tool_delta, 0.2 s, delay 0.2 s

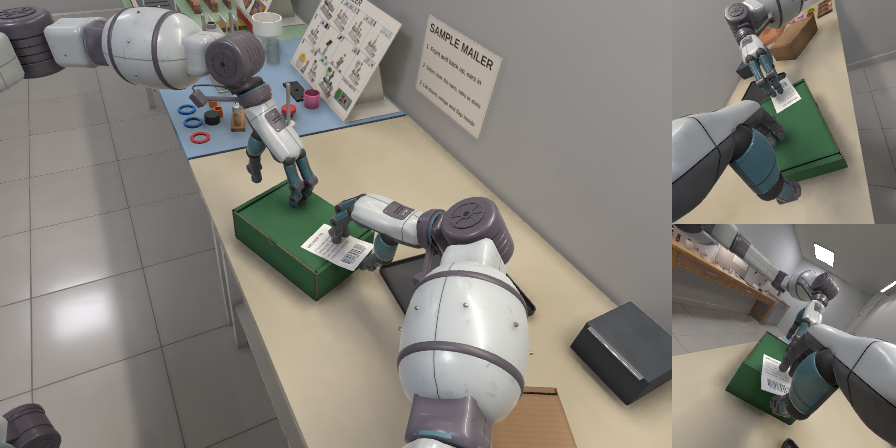R 63 597 591, -31 91 29, -67 -42 61, 44, tips 22 23 153, 30 88 155, 6 88 154. L -87 589 746, -6 100 6, -84 -8 54, 77, tips 21 -9 153, 30 -107 155, 6 -104 155. Base. Camera 690, 4 68 74, 100 -6 0

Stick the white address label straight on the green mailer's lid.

R499494515500500500495t500505500i500500500m500500500 L503480503498501500501t500500500i500500500m500498500
